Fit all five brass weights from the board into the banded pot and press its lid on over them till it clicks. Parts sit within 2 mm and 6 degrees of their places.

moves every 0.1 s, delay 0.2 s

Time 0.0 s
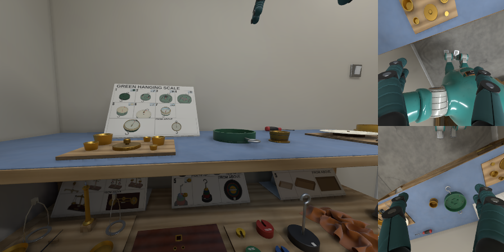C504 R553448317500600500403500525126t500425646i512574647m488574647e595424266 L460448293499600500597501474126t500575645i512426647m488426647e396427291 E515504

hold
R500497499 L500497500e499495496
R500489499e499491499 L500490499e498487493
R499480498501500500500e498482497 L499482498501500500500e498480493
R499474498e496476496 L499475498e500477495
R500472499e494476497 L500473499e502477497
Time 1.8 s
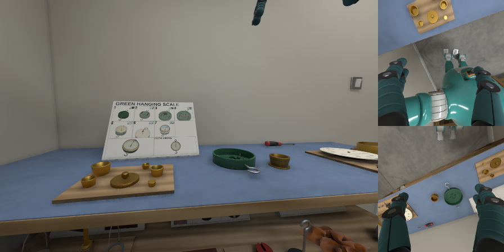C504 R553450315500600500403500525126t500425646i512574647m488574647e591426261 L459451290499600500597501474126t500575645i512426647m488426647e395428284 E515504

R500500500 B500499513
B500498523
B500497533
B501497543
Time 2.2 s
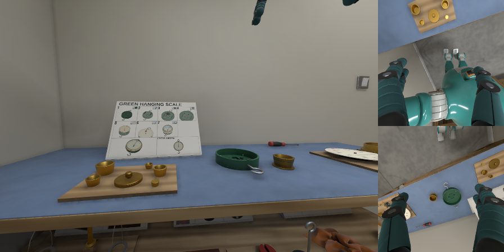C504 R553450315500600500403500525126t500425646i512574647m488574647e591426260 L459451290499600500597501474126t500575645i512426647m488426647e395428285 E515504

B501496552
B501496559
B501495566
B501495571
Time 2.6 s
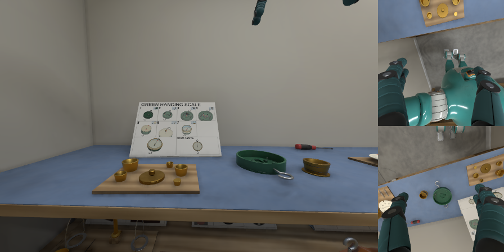C504 R553450315500600500403500525126t500425646i512574647m488574647e592426259 L459451290499600500597501474126t500575645i512426647m488426647e396428286 E515504

B501494575
B501494579
B501494580
B501494581
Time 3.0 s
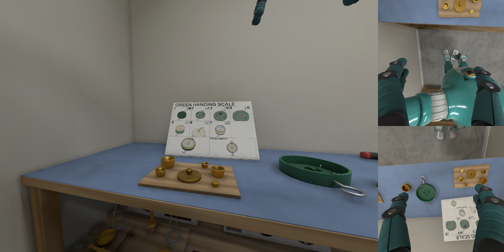C504 R553450315500600500403500525126t500425646i512574647m488574647e592426258 L459451290499600500597501474126t500575645i512426647m488426647e397428287 E515504

B501494579
B501494576
B501495572
B501495567
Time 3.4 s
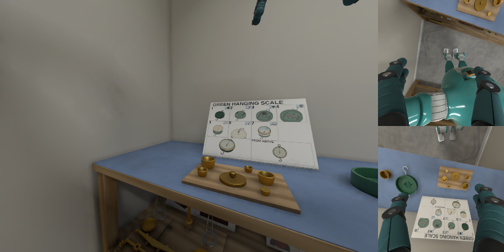C504 R553450315500600500403500525126t500425646i512574647m488574647e592426258 L459450290499600500597501474126t500575645i512426647m488426647e397428287 E515504

B501495562
B501496554
B501497545
B501497536
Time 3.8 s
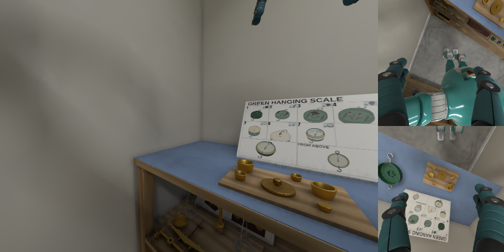C504 R553450315500600500403500525126t500425646i512574647m488574647e592426259 L459450290499600500597501474126t500575645i512426647m488426647e396428286 E515504

B500498527
B500499517
hold
hold
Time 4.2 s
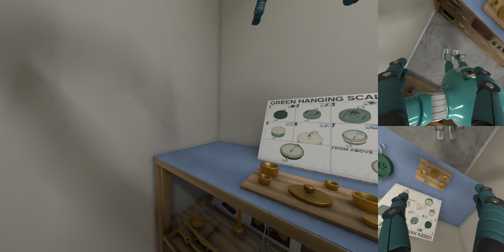C504 R553450315500600500403500525126t500425646i512574647m488574647e591426260 L459450290499600500597501474126t500575645i512426647m488426647e395428285 E515504

hold
B500500501 E492501
E470505
E438510
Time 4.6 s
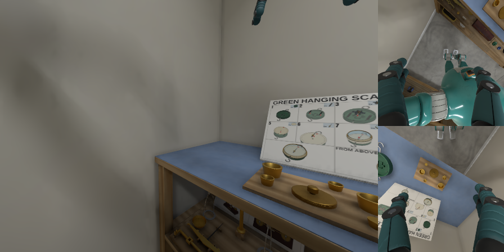C504 R552450315500600500403500525126t500425646i512574647m488574647e591426261 L459450290499600500597501474126t500575645i512426647m488426647e394428284 E515504

E405515
E379519
E366521
E367520
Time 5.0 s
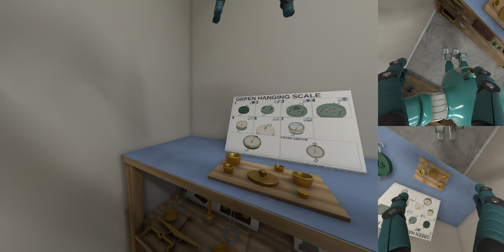C507 R527449325500600500400500498126t500425646i512574647m488574647e578425285 L443449276499600500600501502126t500575645i512426647m488426647e383427253 E499507

E383518
E412513
E448508
hold
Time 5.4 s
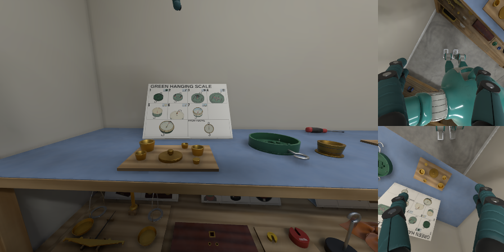C512 R471447325500600500416500446126t500425646i512574647m488574647e536423317 L426447239500600499584501554126t500575645i512426647m488426647e387425187 E467512

hold
hold
hold
hold
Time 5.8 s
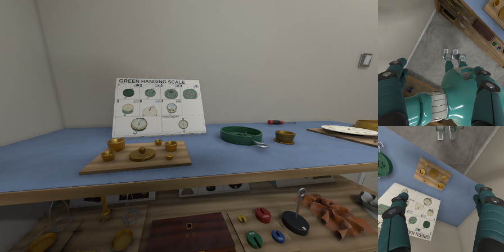C513 R459447320500600500424500435126t500425646i512574647m488574647e525423321 L425447229500600499577501564126t500575645i512426647m488426647e393425173 E460513

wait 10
R498511503t500505500i500495500m500495500e502501502
R495522507500499500500t500512500i500488500m500488500e505502503
R493533511500498500500e506502504
R492540513500497500500t500510499i500490499m500490499e505508507
R491546514500497500500t500507500i500489500m500489500
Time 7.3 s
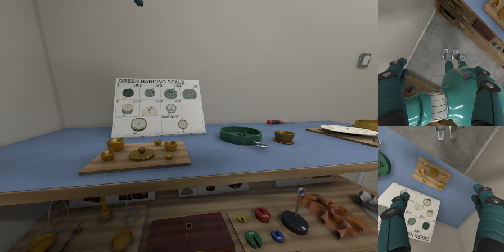C513 R458452321500600500424500435121t500430646i512568647m488568647e525423322 L425447229500600499577501564126t500575645i512426647m488426647e393425173 E460513

R490549515500497500500t500506500i500489500m500489500
R490548515500497501500t500506500i500488500m500488500
R490549515500497501500t500506499i500489498m500489498
R490548514501497500500t500507500i500488494m500488494
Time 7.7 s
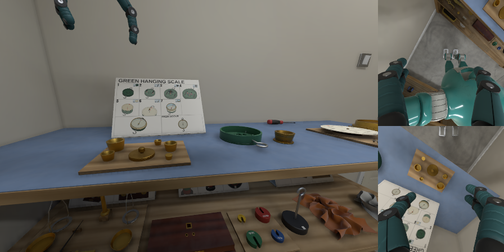C513 R454470327501600500427500432096t500441646i512554647m488554647e526429325 L425447229500600499577501564126t500575645i512426647m488426647e393424173 E460513

R490549514501496500500t500508500i500488488m500488488
R490549515500497500500t500509499i500494493m500494493
R490550515500497500500t500509495i500496493m500496493
R490549515500497501500t500509492i500497495m500497495
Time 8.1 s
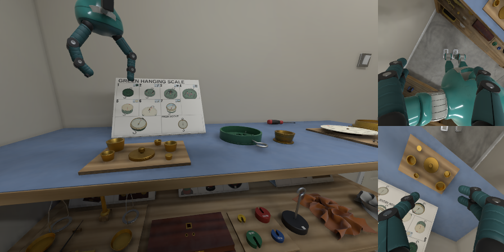C513 R449492333500600500431501428072t500449646i512539641m488539641e523439330 L425447229500600499577501564126t500575645i512426647m488426647e393424173 E460513

R491548514500497501500t500510488
R492544514501497500500t500505493
R492540512501497500500t500503495
R493531509t500501496
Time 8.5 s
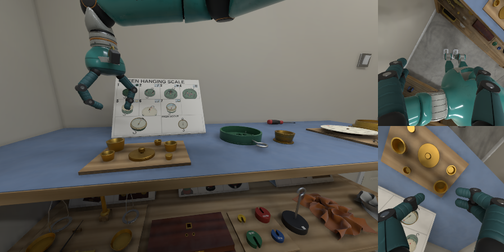C513 R445513340500600500434500425054t500462638i512533633m488533633e519450332 L425447229500600499577501564126t500575645i512426647m488426647e393424173 E460513

R495523506t500501502i500498499m500498499
R498512504t500499502i500500499m500500499
R500504501t500501500
Rt500501497i500501500m500501500
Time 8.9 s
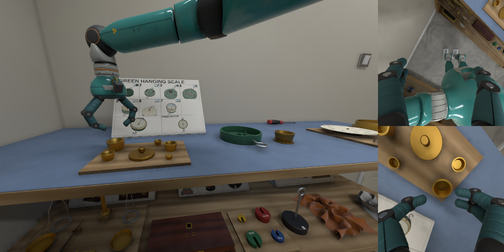C513 R442527344500600500436500423050t500465632i512533632m488533632e515458332 L425447229500600499577501564126t500575645i512426647m488426647e393424173 E460513

R500500500
R500501500
R499507500
R499513499
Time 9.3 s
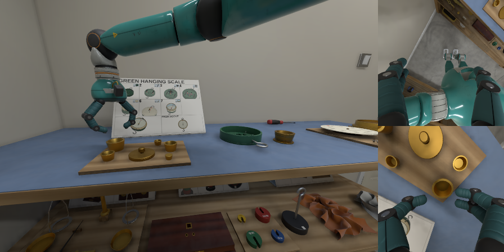C513 R442528344500600500436500423050t500466631i512533632m488533632e515459333 L425447229500600499577501564126t500575645i512426647m488426647e393424173 E460513

R499517499
R499517499
R500515500499500500500
R500511500
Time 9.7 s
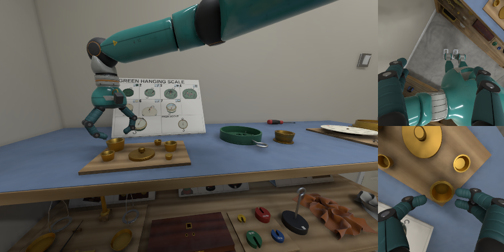C513 R442534344500600500436500423050t500466631i512533632m488533632e514461333 L425447229500600499577501564126t500575645i512426647m488426647e393424173 E460513

hold
R500502500
hold
hold
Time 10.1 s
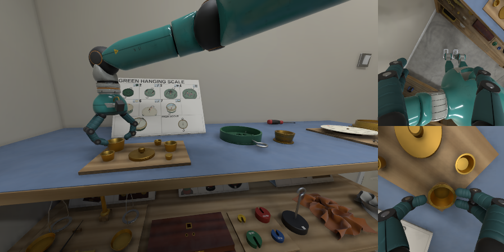C513 R442538344500600499436500423050t500466631i512533632m488533632e514464333 L425447229500600499577501564126t500575645i512426647m488426647e393425173 E460513

Rt500504498i500496499m500496499
Rt500505498i500495499m500495499
hold
Rt500498501i500499499m500499499
Rt500500501i500498499m500498499
Rt500501500m500498499
Ri500497499m500497499
Rt500502499
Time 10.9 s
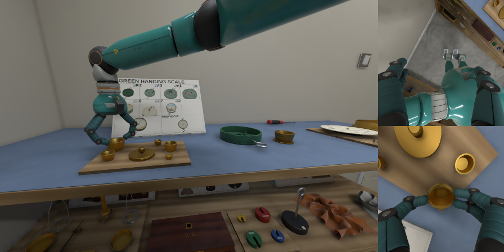C513 R442538344500600499436500423043t500469629i512529630m488529630e514464333 L425447229500600499577501564126t500575645i512426647m488426647e393424173 E460513

Rt500503498i500495499m500496499
hold
Rt500503499
hold
Rt500504499m500496499
R500500500i500495499
R500498500
R500495500t500505499m500495499
R500491500t500507498i500494498m500494498
R500488500
R500487499t500509497i500493498m500493498
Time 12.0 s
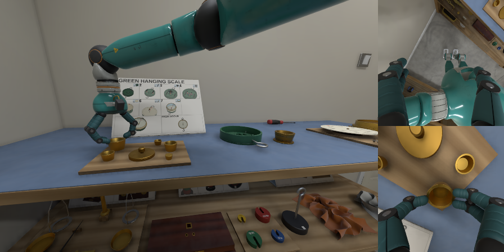C513 R442537344500600499436500423042t500469630i512528631m488528630e514464333 L425447229500600499577501564126t500575645i512426647m488426647e393424173 E460513

R499488500
R500491500
R500495500i500492497m500492497
hold
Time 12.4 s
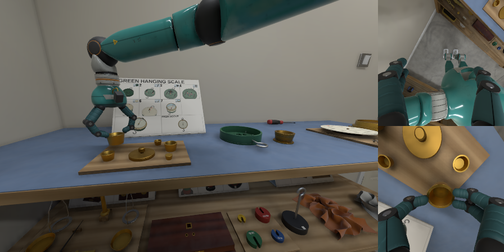C513 R442532344500600500436500423042t500469630i512528631m488528631e514461333 L425447229500600499577501564126t500575645i512426647m488426647e393424173 E460513

hold
hold
R503489500
R508479501
R522478504
